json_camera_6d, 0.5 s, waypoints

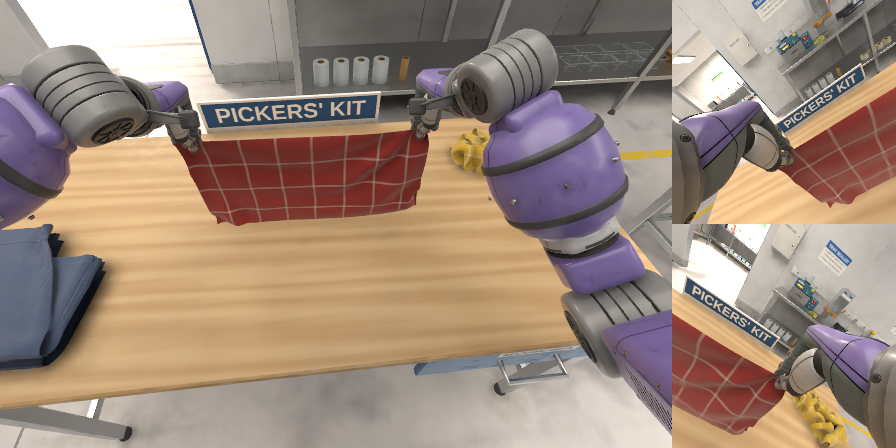R 142 -166 541, -2 39 92, -9 -92 39, 0, tips 14 36 125, 21 49 125, 3 52 127, -12 47 122. L -234 -137 518, -3 39 92, 9 92 -39, 0, tips 15 -37 125, 21 -48 125, 2 -50 125, -12 -47 122. Base. Head -5 52. Camera 1383, 0 -62 -79
{"right": {"position": [0.142, -0.166, 0.541], "rotation": [-0.996, 0.073, -0.056, -0.089, -0.916, 0.390], "gripper": 0.000, "thumb": [0.014, 0.036, 0.125], "index": [0.021, 0.049, 0.125], "middle": [0.003, 0.052, 0.127], "ring": [-0.012, 0.047, 0.122]}, "left": {"position": [-0.234, -0.137, 0.518], "rotation": [0.996, -0.069, 0.062, 0.087, 0.917, -0.390], "gripper": 0.000, "thumb": [0.015, -0.037, 0.125], "index": [0.021, -0.048, 0.125], "middle": [0.002, -0.050, 0.125], "ring": [-0.012, -0.047, 0.122]}, "base": [0.000, 0.000, 0.000], "head": [-0.086, 0.908]}

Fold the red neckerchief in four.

{"right": {"position": [0.142, -0.145, 0.561], "rotation": [-0.996, 0.069, -0.061, -0.087, -0.929, 0.359], "gripper": 0.000, "thumb": [0.021, 0.078, 0.102], "index": [0.018, 0.026, 0.112], "middle": [0.005, 0.036, 0.118], "ring": [-0.012, 0.048, 0.122]}, "left": {"position": [-0.234, -0.117, 0.538], "rotation": [0.996, -0.070, 0.060, 0.087, 0.928, -0.363], "gripper": 0.000, "thumb": [0.021, -0.078, 0.101], "index": [0.018, -0.025, 0.112], "middle": [0.005, -0.039, 0.119], "ring": [-0.012, -0.047, 0.122]}, "base": [0.000, 0.000, 0.000], "head": [-0.089, 0.906]}
